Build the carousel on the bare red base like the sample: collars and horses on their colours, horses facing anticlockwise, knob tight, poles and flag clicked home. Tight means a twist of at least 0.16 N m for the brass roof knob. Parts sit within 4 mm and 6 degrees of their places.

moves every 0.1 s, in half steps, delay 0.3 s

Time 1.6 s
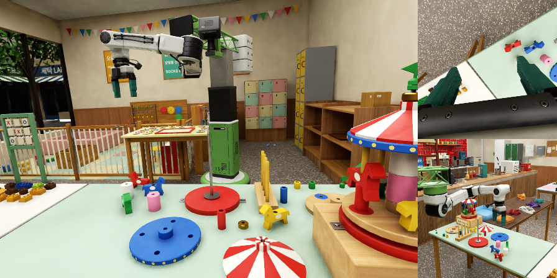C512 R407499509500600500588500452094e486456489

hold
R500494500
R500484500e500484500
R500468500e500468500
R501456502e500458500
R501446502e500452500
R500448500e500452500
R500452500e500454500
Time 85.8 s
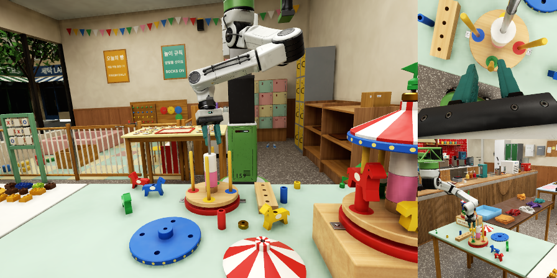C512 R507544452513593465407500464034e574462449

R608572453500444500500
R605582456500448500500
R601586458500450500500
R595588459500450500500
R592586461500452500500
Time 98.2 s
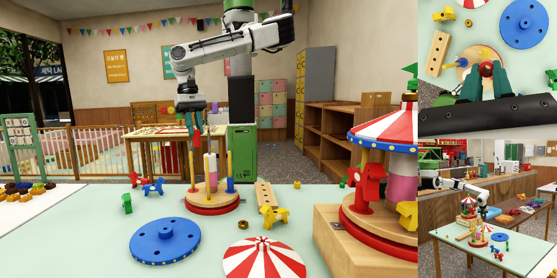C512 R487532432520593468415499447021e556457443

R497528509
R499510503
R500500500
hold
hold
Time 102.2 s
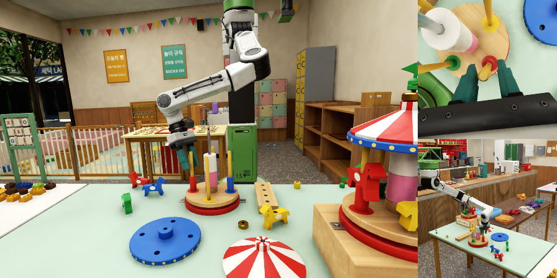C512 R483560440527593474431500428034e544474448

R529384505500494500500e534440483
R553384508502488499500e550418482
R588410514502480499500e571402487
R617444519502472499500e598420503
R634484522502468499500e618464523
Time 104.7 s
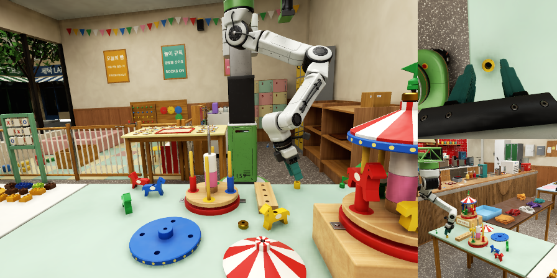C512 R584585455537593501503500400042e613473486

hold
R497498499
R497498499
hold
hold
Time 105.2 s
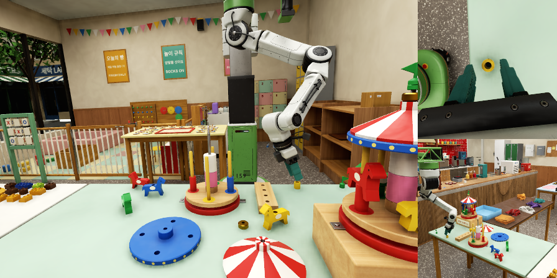C512 R583584455537593501502500400042e613473486

hold
R500518500
R500534500
R498542501
R498540501500500500460e486532507
R500528500500500500460e490526511
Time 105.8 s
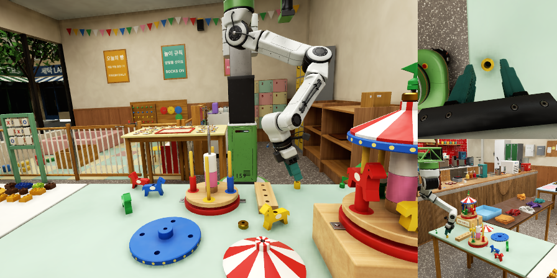C512 R583587455537593501503500400042e612476486

R500514500500500500460
hold
R500502500500500500462
hold
hold
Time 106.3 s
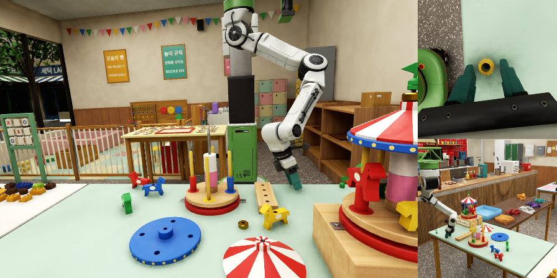C512 R583594455537593501503500400033e609481487

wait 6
R503500501
hold
hold
R501500502
hold
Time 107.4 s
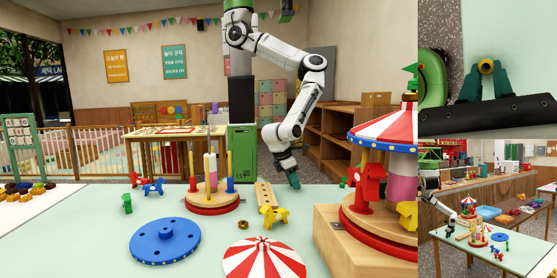C512 R583594455537593501503500400022e609481488

hold
R500478500
R498452497498500501500
R485436477
R467434453
R445434426
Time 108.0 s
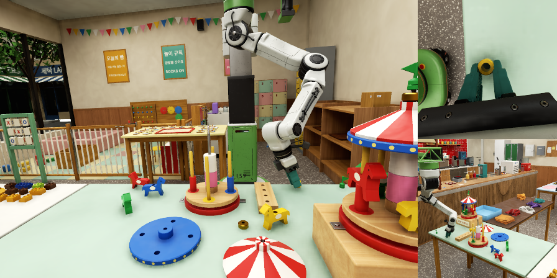C512 R583590455537593501503500400022e612478488

R431434413
R418436410
R411438415e437482422
R405440424499500498500
R399440432
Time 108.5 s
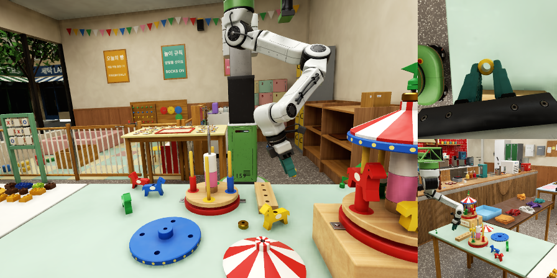C512 R568572436536593501503500400022e604472474

R390440445
R385442456
R380444466e411484444
R378448477e407482449
R374450489
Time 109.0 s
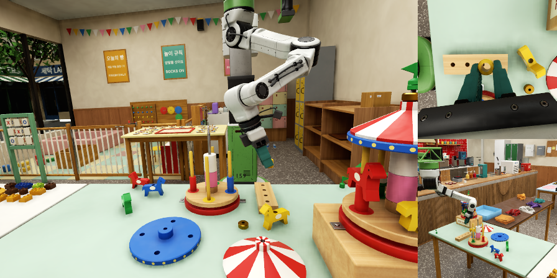C512 R540556420537593501503500400022e584468456

R372454502
R376462512
R388474518e408494479
R423498514
R462518508
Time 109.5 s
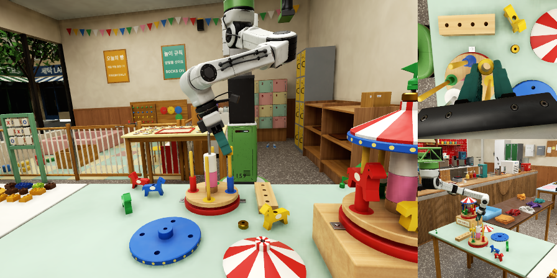C512 R507544418537593501503500400022e559466446

R488518503
hold
R500500500
hold
hold
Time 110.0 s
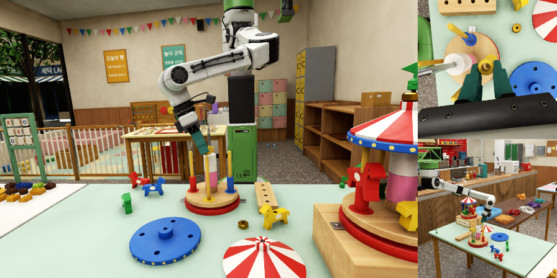C512 R496546420537593501503499400022e549467445

R500502500
R499506498
R499508498
R500510500
R500510500
R498512501
R498510501
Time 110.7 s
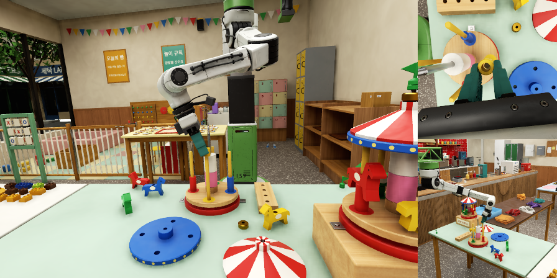C512 R496547420537593501503500400022e549468446

R500506500
hold
hold
R500526500
R500554500
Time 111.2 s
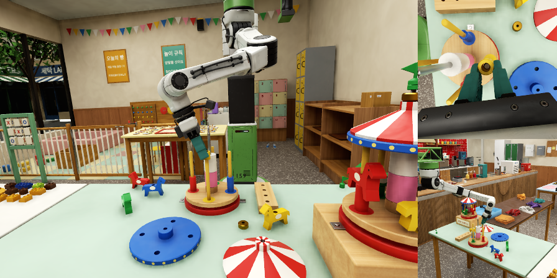C512 R496549420537593501503499400022e548469446

R499580503
R500590500
R500596500e464542519
R500594500e461538521
R498578501
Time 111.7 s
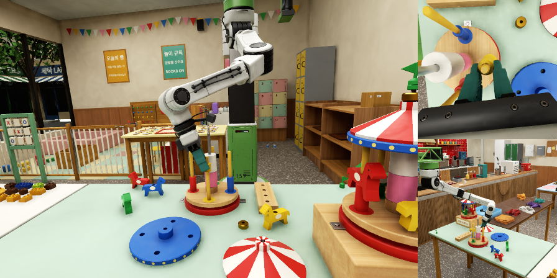C512 R496565420537593501503500400022e544477449

R500558500
R500538500
R500524500500500500512
R500512500
hold
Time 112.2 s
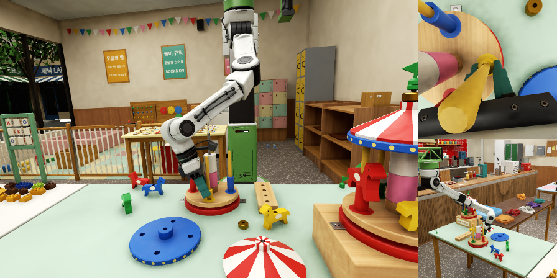C512 R496583420537593501503500400022e535485454

hold
hold
hold
hold
hold
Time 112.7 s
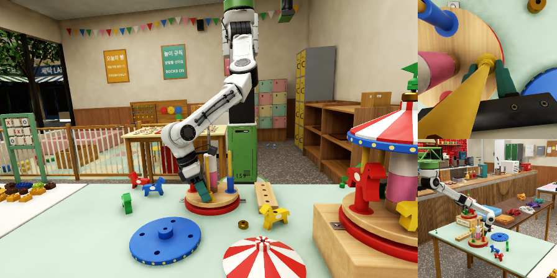C512 R496585420537593501503500400034e534485455

hold
R500472500
R500442500
R500420500
R500410500e537456473
R500406500e535450473
R502406499
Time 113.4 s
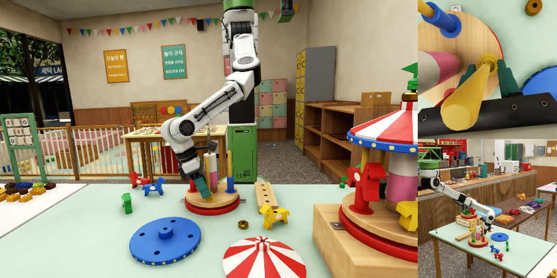C512 R496577420537593501503499400034e540481452

R500406500
R495408503
R468428524501504502500
R435454547502508506500e476484492
R407486566501512509500e448500498
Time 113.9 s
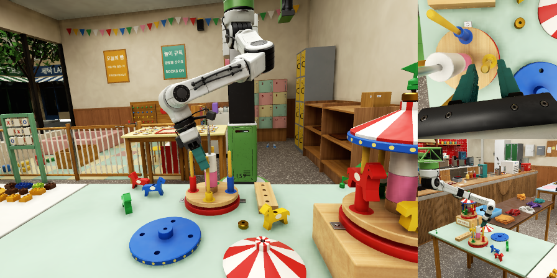C512 R496552420537593500503499400034e548469446

R393512574501512509506
R386528582501512509500
R388534580500512512500
R388538580500514512500e414526525
R388540580500514512500e410522530
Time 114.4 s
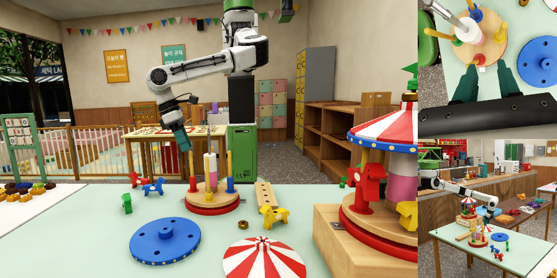C512 R475546435531595498494500400034e534471447

R389542579500514512500e407524537
R391546578502512511500e408526546
R390548577502512511500e406524554
R392550576502512511500e406522561
R397552572502512511500e411518568
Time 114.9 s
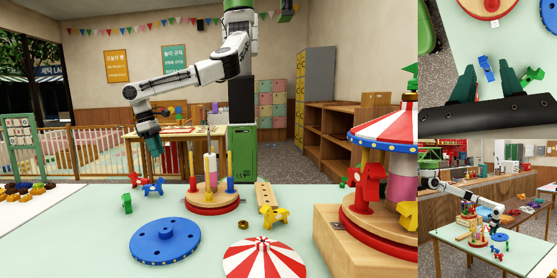C512 R446557456522598496482500402040e510478456

R408552567502512511500e417516571
R432546549501508509500
R459536529500506507500
R482520509
R494506502
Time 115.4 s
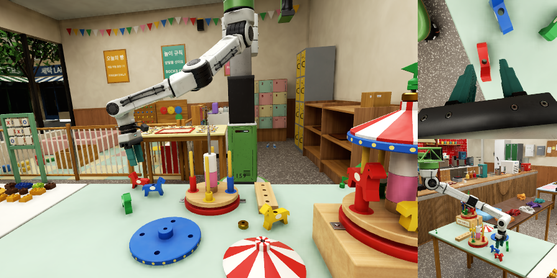C512 R420570476513599496472500404040e487482474

hold
hold
hold
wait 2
R499498498
hold
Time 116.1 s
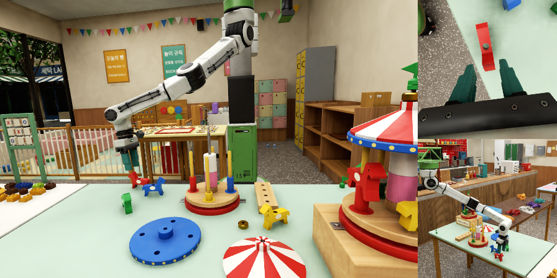C512 R416574478511599496470500405040e485483477

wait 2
R500518500
R499538498
R500548500500498500500
R497544499500498500460
R500530500
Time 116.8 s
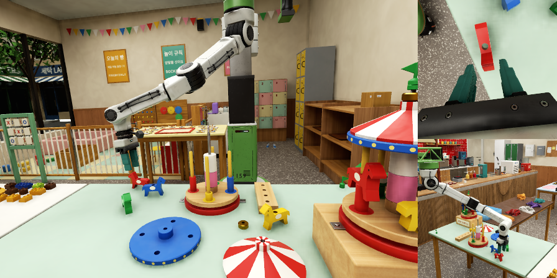C512 R416577478511599496470500405040e484484479

R500516500
hold
hold
hold
hold
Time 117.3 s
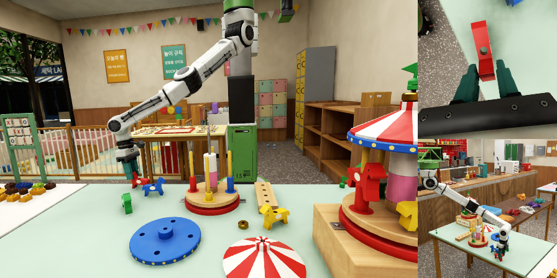C512 R416585478511599496471500404023e481486485

hold
R500476500
R502452499500498500500
R515432490500490500500
R533424481502476499500e552478430
R557422463502460499500
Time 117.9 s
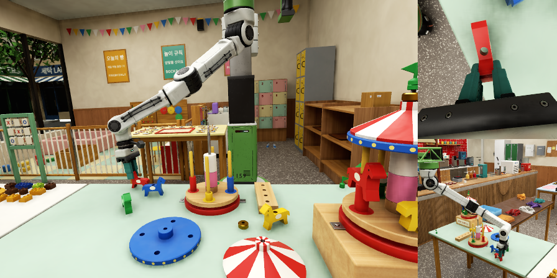C512 R416582478511599496471499404021e483485481

R575424451502446499500
R587428443502438499500
R590434441501434497500
R590438441501434497500e603492452
R590440441502432499500e602490459
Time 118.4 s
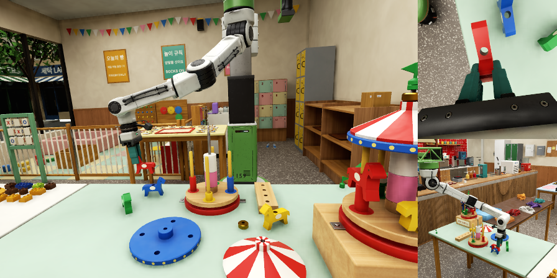C512 R429563469511599500503500400021e504482462

R592444440502432499500
R593446437502432499500
R593448437499432498500
R593450437499432498500
R593456437502430499500e593494499
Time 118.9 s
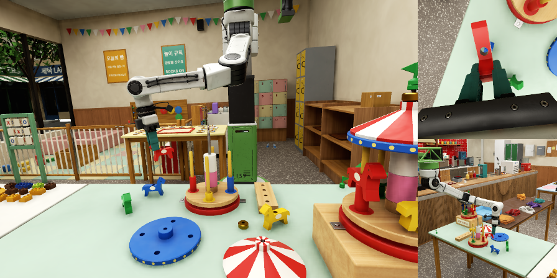C512 R452547453509599507560500420021e532481452

R591464438502432499500
R576482448500444500500
R557506463500458500500
R530526480500478500500
R510536493
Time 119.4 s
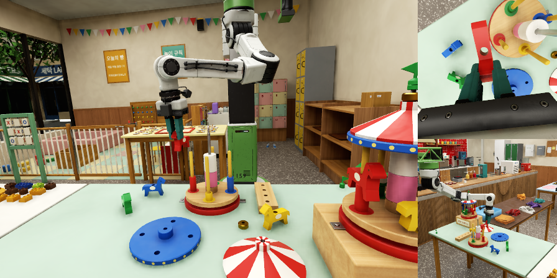C512 R476536436503599512595500470021e555481453

R500526500499500498500
hold
R500498500500500500500
R500498500
hold
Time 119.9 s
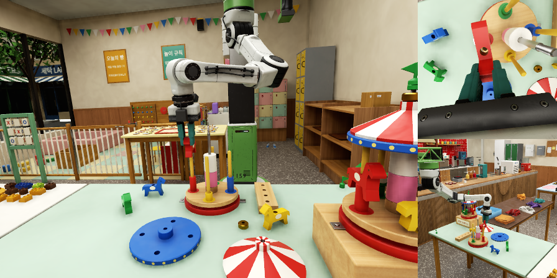C512 R482542432502599512599500484021e558484455

R500502500
R500506500500496500500
R500508500
R500510500
R500510500
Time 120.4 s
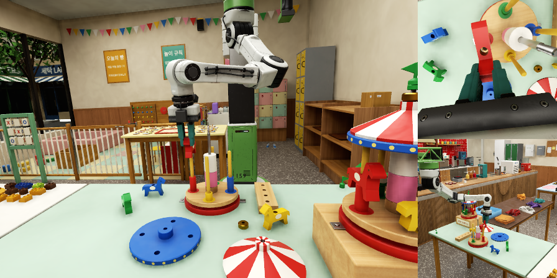C512 R482542432502599512599500485021e558484455

R500510500
R500510500
R500508500
hold
hold
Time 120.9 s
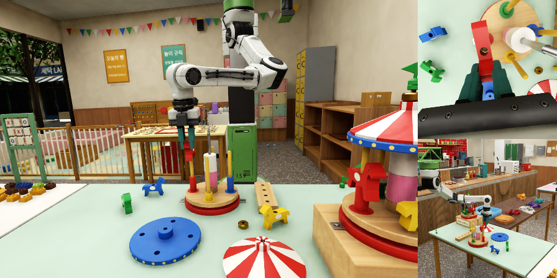C512 R482545432502599512599500486021e558485456

R501522502e498502501
R501548502
R500570500
R498576501
R500566500
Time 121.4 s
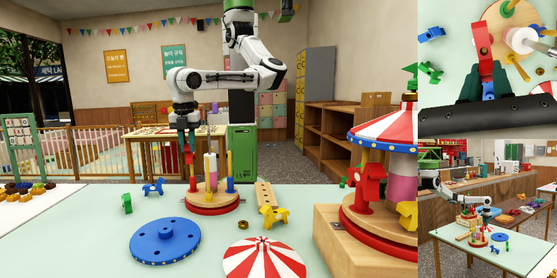C512 R482550432502599512599500485021e557487457

R500548500
R500532500
R500520500500500500511
R500510500
hold
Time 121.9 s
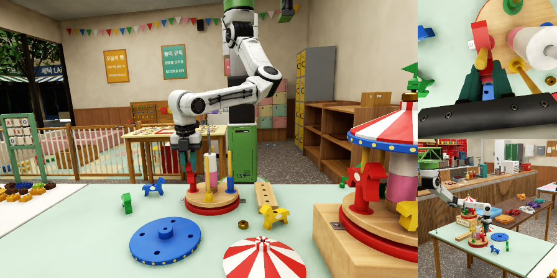C512 R482566432502599512599500486021e554493461

hold
hold
hold
R500472500e508488490
R500444500e515478486
R500424500e517472482
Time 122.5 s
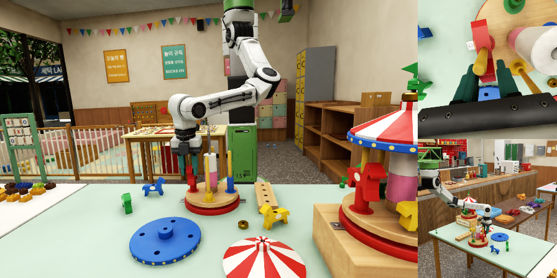C512 R482567432502599512599500485032e554493461

R495418503500502500500e511470481
R477422513500520500500
R454438525502542499508
R428482540502564499500
R412526548502576499500
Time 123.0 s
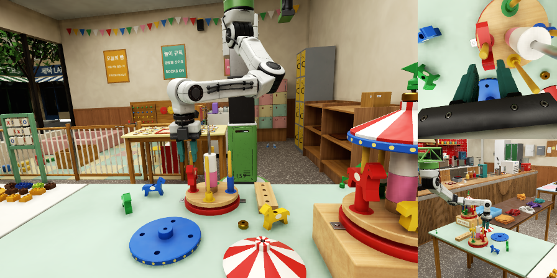C512 R481551433502599512599500484032e556486456

R407554551502582499500e399496495
R407564548500580500500e397496503
R411568546500578500500
R412570545500578500500
R416570543500574500500
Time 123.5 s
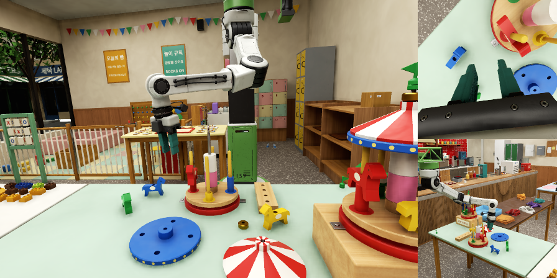C512 R461553444510599509570500428040e533483453

R424566538498566501500
R442552528498548501500
R462534518501532502500
R481516508501516502500
hold
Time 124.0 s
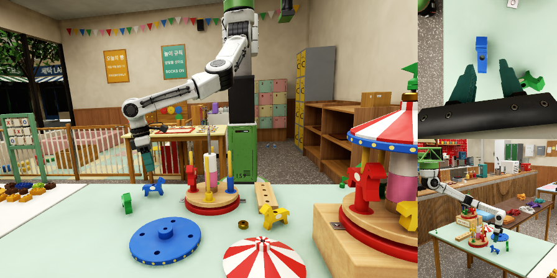C512 R439571455514599501512500401040e507485463

R500500500498500501500
hold
hold
R500518500
R500538500
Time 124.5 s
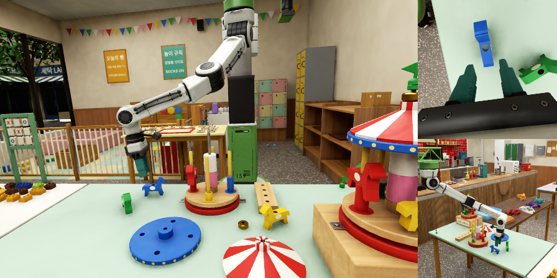C512 R436574457514599500501500400040e504485464

R500552500
R500556500500500500460
R500550500
R500538500
R500520500
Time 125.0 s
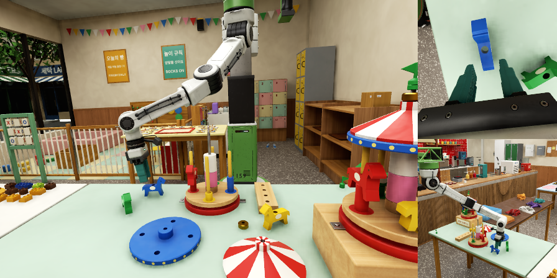C512 R435583457514599500502500400040e500489469

hold
hold
hold
hold
hold
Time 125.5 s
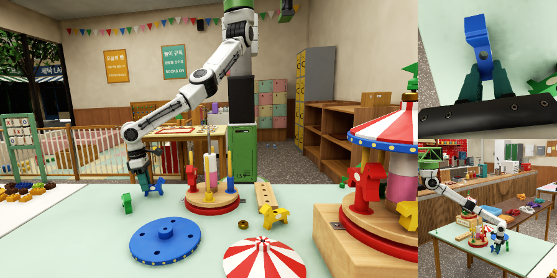C512 R436590457514599500502500400021e497490473

R498476501e510488482
R499450496e521480467
R507434471500494500500e529472460
R514432445502486499500
R521432415502476499500
R528434396500470500500
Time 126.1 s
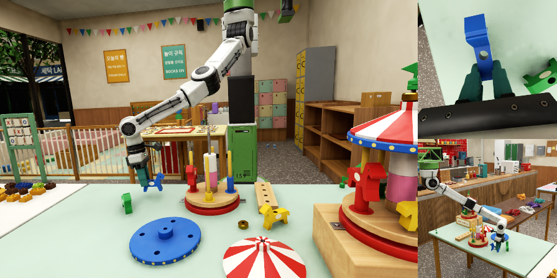C512 R436581455513599500503499400021e501487467

R537438385500466500500
R545440387500462500500
R553440394500460500500
R563438402500456500500
R576436415500452500500e556466461
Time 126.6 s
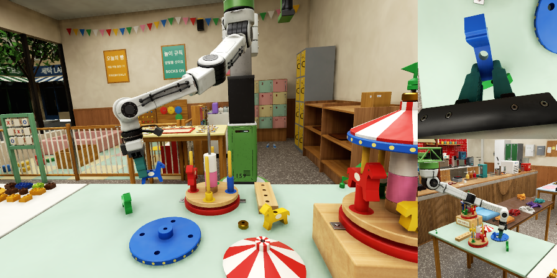C512 R444564428513599505530500405021e507478458

R588436430500450500500e579472460
R603438452499448498500e607484466
R612442477500446500500e628494473
R618448502500448500500
R621454524502452499500
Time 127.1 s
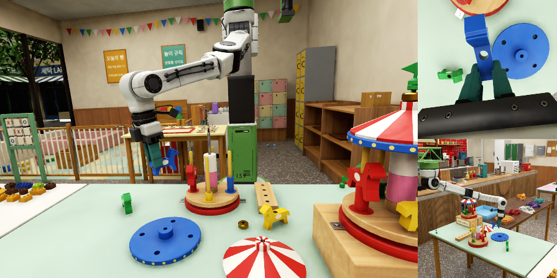C512 R465548407510599509568500427021e525470448

R618464545502454499500
R615472559502456499500
R614484572503460501500e634528551
R607496576503466501500
R583520565502474499500
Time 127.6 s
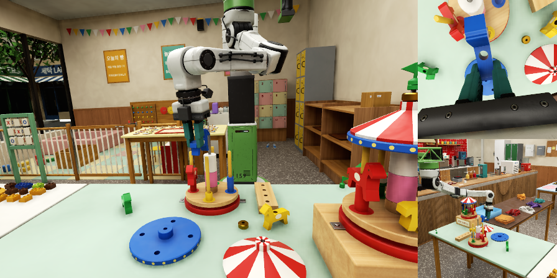C512 R496537413505599512593500464021e563475451

R555542548502482499500
R527552527502490499500
R509546511
R501528502
hold
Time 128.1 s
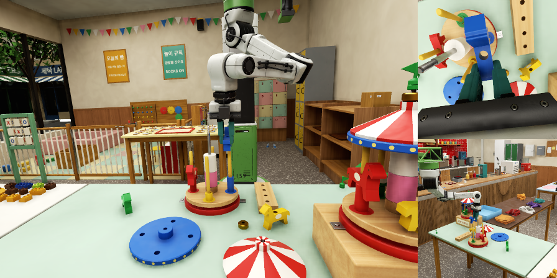C512 R516543427502599513599500485021e584483465

hold
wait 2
R498502501500502500500
R498504501
R498508501500502500500
R500510500
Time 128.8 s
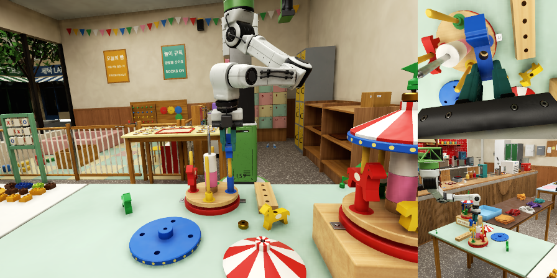C512 R516547427502599513599500485021e583485465

R500510500
R500510500
hold
hold
hold
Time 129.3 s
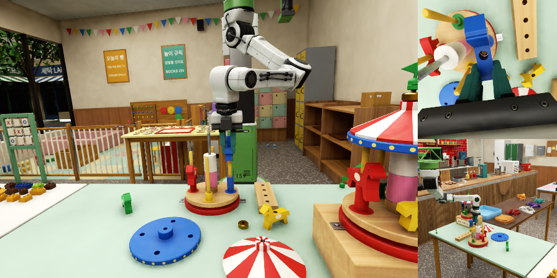C512 R516549427502599513599500484021e583486466

hold
R500522500e496502501
R500548500e492512505
R498570501e485524510
R498576501e483530514
R500566500e483524511
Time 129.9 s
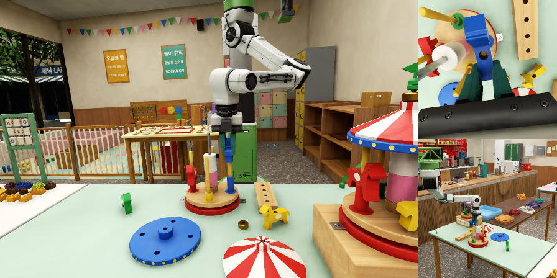C512 R516553427502599514599500484021e582487466

R500548500e488516508
R500532500
R500522500500500500511
R500510500
R500502500
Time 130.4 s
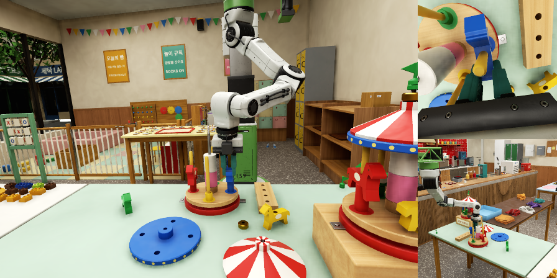C512 R515569427502599514599500484021e578493469

hold
hold
hold
hold
hold
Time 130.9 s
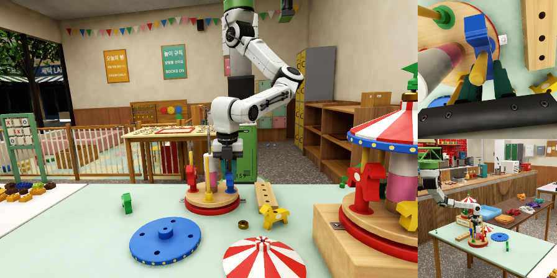C512 R515571427502599514599500484031e577493469

hold
R500472500
R500442500500500500508
R504422495500504500500
R510426486500514500500
R532466453500540500500e507458471
R553514420498566501500e493458464
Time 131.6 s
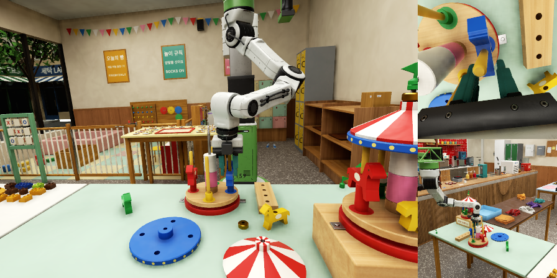C512 R516564427502599514599500483032e580490468

R563546402498578501500
R564556401498580501500
R560560406498578501500
R556558413498570501500
R543546434497554499500
